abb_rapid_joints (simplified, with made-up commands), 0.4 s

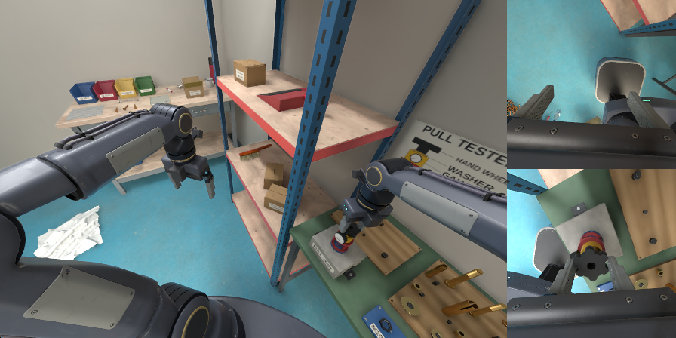R joints -9 16 9 102 -23 70 3, 415 -164 178, 1 0 -100, 41 -91 0, 48. L joints 0 -7 -1 101 -20 86 0, 331 315 267, 0 0 -100, 0 -100 0, 110. Torso joints 505. Base. Camera 51 28 667, 71 24 -66, 33 -95 0
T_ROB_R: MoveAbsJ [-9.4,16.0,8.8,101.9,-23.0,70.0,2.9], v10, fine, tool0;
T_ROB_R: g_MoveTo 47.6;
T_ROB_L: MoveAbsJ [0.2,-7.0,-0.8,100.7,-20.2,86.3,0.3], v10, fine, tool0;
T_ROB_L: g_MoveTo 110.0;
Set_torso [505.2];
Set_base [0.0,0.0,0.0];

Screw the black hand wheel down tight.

T_ROB_R: MoveAbsJ [-15.4,16.1,1.5,101.9,-21.2,69.4,52.0], v80, fine, tool0;
T_ROB_R: g_MoveTo 38.3;
T_ROB_L: MoveAbsJ [0.2,-7.0,-0.8,100.6,-20.2,86.3,0.3], v10, fine, tool0;
Set_base [-0.1,0.0,0.0];
